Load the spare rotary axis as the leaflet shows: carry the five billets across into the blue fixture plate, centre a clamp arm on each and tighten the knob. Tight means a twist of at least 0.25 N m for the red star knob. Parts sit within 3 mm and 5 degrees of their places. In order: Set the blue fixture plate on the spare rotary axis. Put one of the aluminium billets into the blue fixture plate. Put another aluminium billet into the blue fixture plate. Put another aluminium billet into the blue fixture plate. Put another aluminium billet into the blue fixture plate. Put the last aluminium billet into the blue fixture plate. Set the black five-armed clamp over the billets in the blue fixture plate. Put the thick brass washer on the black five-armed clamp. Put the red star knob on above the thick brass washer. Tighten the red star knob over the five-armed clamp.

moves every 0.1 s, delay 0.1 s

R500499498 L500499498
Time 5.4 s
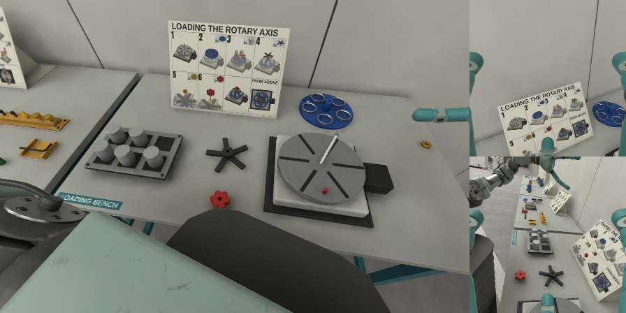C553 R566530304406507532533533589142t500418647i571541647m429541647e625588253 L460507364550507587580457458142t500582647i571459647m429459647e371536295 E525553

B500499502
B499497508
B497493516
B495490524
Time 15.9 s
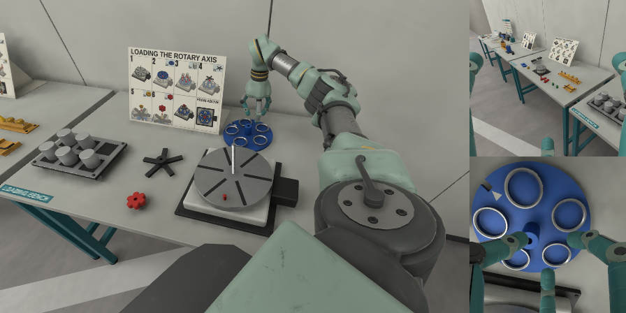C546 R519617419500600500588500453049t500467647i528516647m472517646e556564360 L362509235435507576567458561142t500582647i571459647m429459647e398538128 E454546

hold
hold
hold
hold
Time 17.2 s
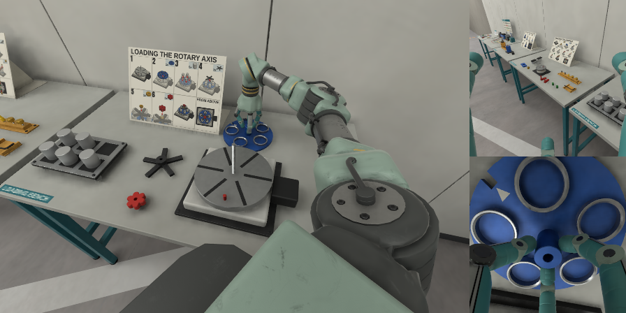C546 R514630417500600500588500453029t500478647i519511647m479512646e553571359 L362509235435507576567458561142t500582647i571459647m429459647e398538128 E454546

Rt500499500i500500499m504498500
Rt500501500i498498499m501500500
Rt500510496i487492494m509495495
Rt500516493i479488489m517490490
Rt500514494i481489490m516491491
Rt500515493i479488489m518490490
R501496499
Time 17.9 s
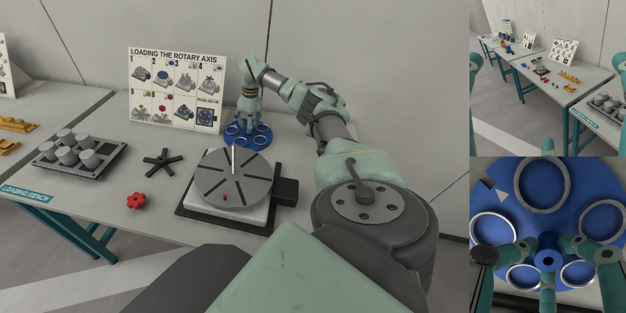C546 R513631417500600500588500453023t500481646i517511647m484510646e553571359 L362509235435507576567458561142t500582647i571459647m429459647e398538128 E454546

R501487499
R501477499m517490490
R500469499t500517492i477486486m520488488
R500467498t500519490i475484483m522487486
R500472497t500521489i473482481m525487484
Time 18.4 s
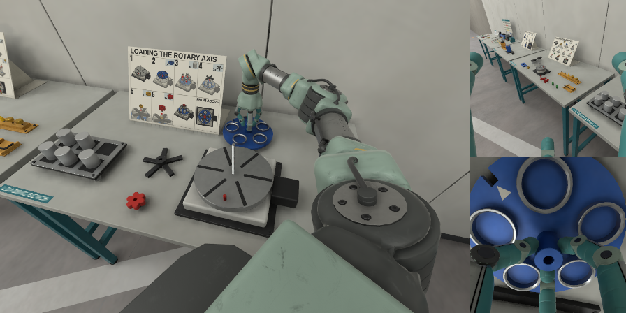C546 R514626417500600500588500453023t500480646i517511647m483509646e554569359 L362509235435507576567458561142t500582647i571459647m429459647e398538127 E454546

hold
R500490498
Ri474482481
hold
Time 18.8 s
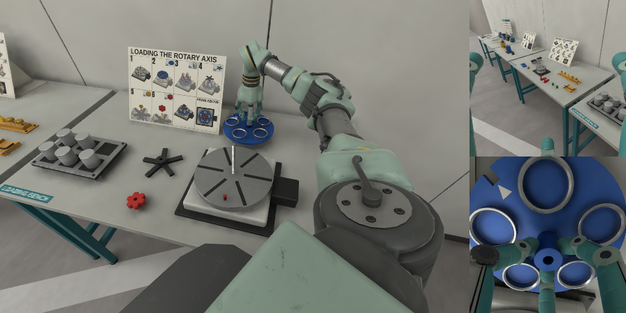C546 R514621417500600500588500453023t500481646i516511647m483509646e555566359 L362509235435507576567458561142t500582647i571459647m429459647e398538128 E454546

R500493497
R503485493
R508476487
R519470474
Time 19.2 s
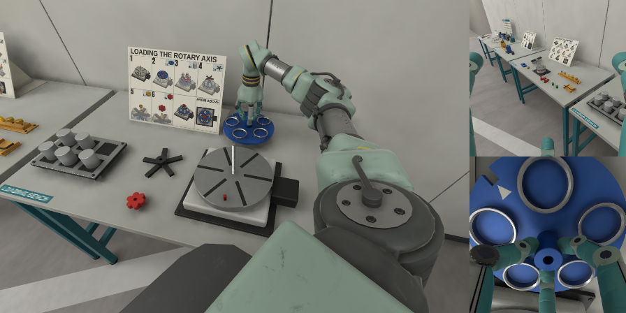C546 R514620416500600500588500453023t500480646i517511647m483509646e555565359 L362509235435507576567458561142t500582647i571459647m429459647e398538127 E454546

R530471460i474482481m525489485
R538473449
R541475444
R541475443
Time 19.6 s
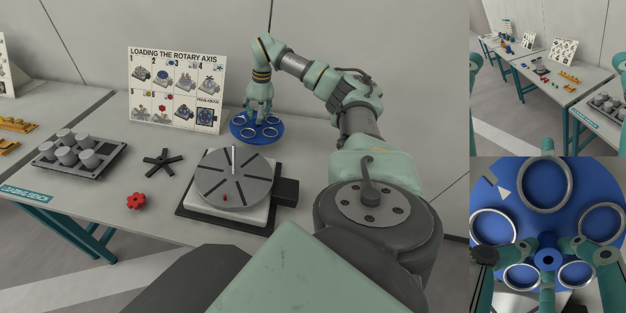C546 R523612406500600501588500453023t500481646i517511647m484509646e572561354 L362509235435507576567458561142t500582647i571459647m429459647e398538128 E454546

R540476444
R537478449
R533480455
R526483464
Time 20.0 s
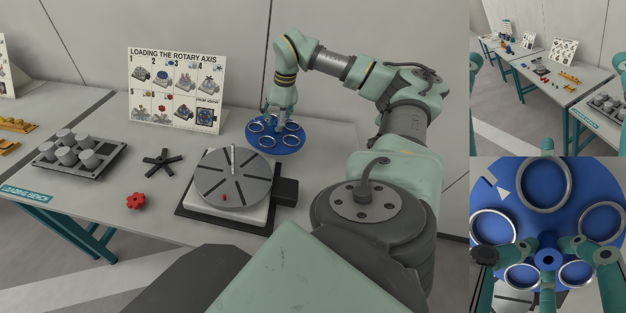C546 R536605387500600501588500453023t500481646i517510647m484509646e592552343 L362509235435507576567458561142t500582647i571459647m429459647e397538128 E454546

R520486472i473481480
R512491483
hold
R501495497
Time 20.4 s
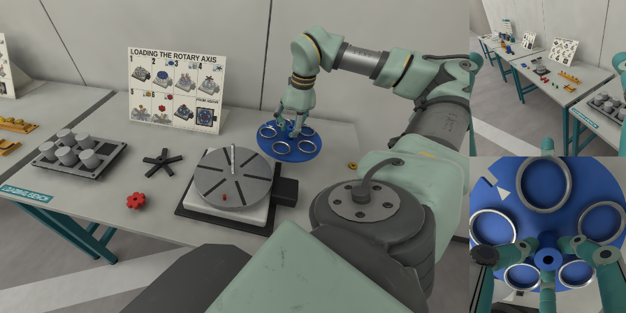C546 R544601377500600500588500453023t500480646i517510647m484509646e601546335 L362509235435507576567458561142t500582647i571459647m429459647e397538128 E454546

hold
hold
hold
hold
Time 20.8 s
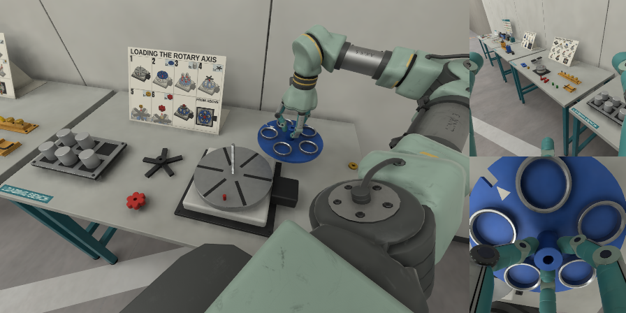C546 R545601377500600500588500453023t500480646i517510647m484509646e601545334 L362509235435507576567458561142t500582647i571459647m429459647e397538128 E454546

R500495497
hold
hold
hold
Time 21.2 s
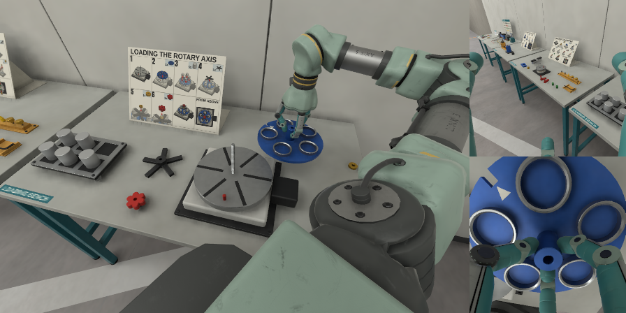C546 R544601376500600500588500453023t500480646i517510647m484509646e601545334 L362509235435507576567458561142t500582647i571459647m429459647e397538128 E454546

R501494498 L500499497
R501491498e500495500 L500495497e500495500
R500484498i473481479m523489486e500488500 L500488497e500488500
R500475498e499480501 L500479497e500479500
R500468498e499475501 L500472497e502471499
